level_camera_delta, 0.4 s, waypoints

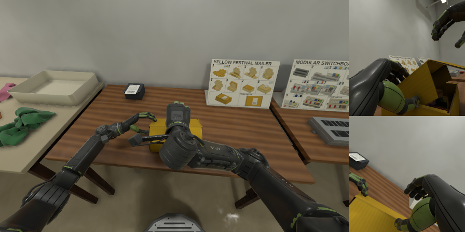R -5 354 334, -1 85 53, 2 -53 85, 56, tips 15 11 125, 21 82 125, 4 82 126, -13 83 122, -28 85 109. L -112 482 409, 91 41 -5, -36 74 -56, 46, tips 22 -21 124, 22 -82 126, 4 -82 126, -13 -80 122, -27 -78 109. Base. Head 0 45. Camera 587, 0 71 71, 100 0 0

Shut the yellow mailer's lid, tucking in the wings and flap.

R502502502500500500501t500500500i500501500m500501500r500500500l500499500 L502506500499501500507t493510501i500503500m500502500r500501499l500500500 B500499500
